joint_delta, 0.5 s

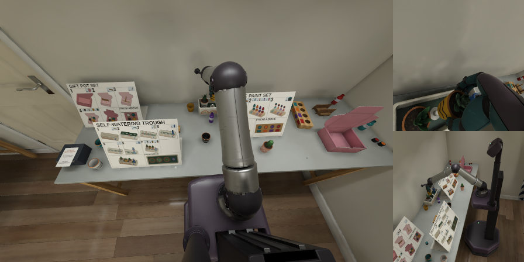R joints -8 51 -6 70 -36 40 74, 723 -20 968, 0 1 -100, 71 -71 -1, 46, tips 16 15 124, 24 76 125, 6 76 125, -10 43 55, -22 42 51. Torso joints 716. Base. Camera 14 149 1589, 54 -4 -84, -6 -100 0

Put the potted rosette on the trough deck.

R490542483510478453546485t501523496i499489498m500488497r500499500l501500500 B500500500
